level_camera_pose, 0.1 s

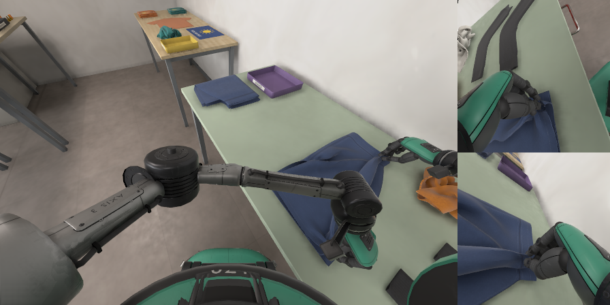R 588 460 342, -5 94 33, -13 -34 93, 0, tips 18 36 124, 22 51 126, 3 46 125, -13 47 121, -28 49 110. L 265 463 44, -10 99 10, -71 -14 69, 0, tips 16 -46 125, 21 -59 125, 5 -38 120, -12 -46 122, -28 -49 109. Base. Head 0 46. Camera 1299, 0 79 61, 100 0 0
R647615336495594533487466593000t500500500i500500500m500500500r500500500l500500500 L566616261490599510429486569000t500500500i500500500m500500500r500500500l500500500 B500500500 E500500

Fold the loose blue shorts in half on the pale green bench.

R647615335t503542475i496472485m502489493r500501500 L566616260490599510429486569000t505457473i499525488m501503498l500500499
